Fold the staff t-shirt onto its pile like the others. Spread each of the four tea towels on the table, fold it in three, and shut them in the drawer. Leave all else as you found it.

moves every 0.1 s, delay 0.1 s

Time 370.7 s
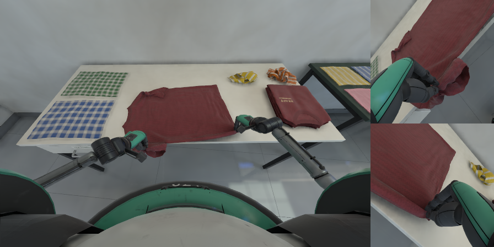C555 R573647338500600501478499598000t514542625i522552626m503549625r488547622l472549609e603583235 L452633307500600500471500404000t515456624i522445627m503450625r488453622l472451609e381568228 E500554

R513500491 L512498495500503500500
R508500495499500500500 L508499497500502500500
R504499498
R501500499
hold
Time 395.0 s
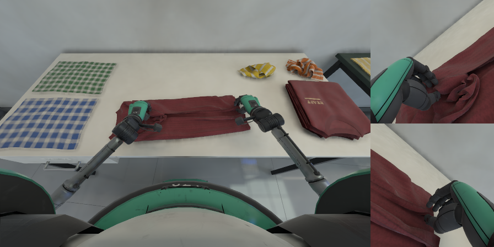C559 R567628350496590543490457590026t515526624i521568625m504566625r487566622l472568610e597587228 L453623339500590543500543410024t515474624i521434625m504434626r487433622l472430610e403589226 E500554

Rt500498500i500502500m500503500 Lt500502500m500497500
Lr500497500l500499500
Ri500499500
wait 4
R500496497 L500496498499500500500
R500490495498500500500 L500492495498500500500
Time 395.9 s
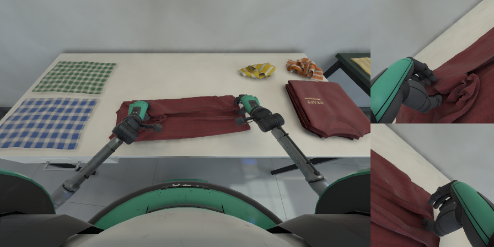C559 R567627350496590543490457590030t515524624i521569625m504569625r488570622l472571609e597587227 L453623339500590543500543410030t515476624i521430625m504431625r488430622l472428609e403589226 E500554

R503481493496500500500 L500483494496500500500
R506473493494499499500 L500477493494500500500
R509469496493498499500 L502471496493500500500
R512466501492497499500 L505469499492500500500
R517465507491496499500 L509468502491500500500e500499529
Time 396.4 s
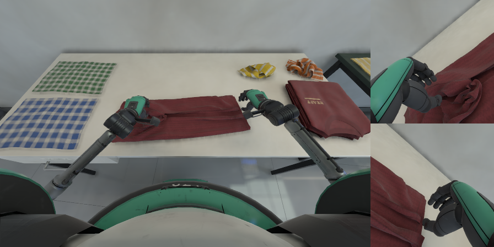C559 R570616348496594535488465593030t515524624i521569625m504569625r488570622l472571609e604581229 L453613336500594535501535406030t515476624i521430625m504431625r488430622l472428609e399586229 E500554

R521467510491495499500 L512468504491500500500
R524470514492496499500 L514470504492500500500
R523473517493497499500 L514474504493500500500
R518480515495498499500 L511481503495500500500
R512487511496498499500 L507487502497500500500
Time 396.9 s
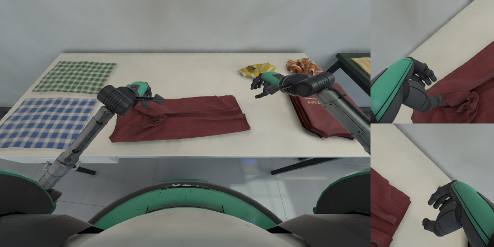C559 R581600354496598521481479596030t515524624i521569625m504569625r488570622l472571609e616564242 L460597338500598521501521402030t515476624i521430625m504431625r488430622l472428609e404588246 E500554

R506494505 L503494501
L501497500499500500500
hold
hold
hold
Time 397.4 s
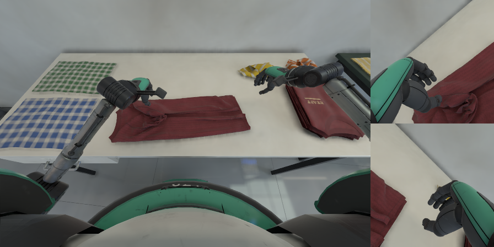C559 R583598356496598519480481596030t515524624i521569625m504569625r488570622l472571609e617564244 L461596338500598519501519402030t515476624i521430625m504431625r488430622l472428609e405588249 E500554

hold
R498500500 B499498500
R497500500 B499497500
R496500500 B499496500
R496500501 B500495500
R493500501 B499493500
R492500501 B499492500
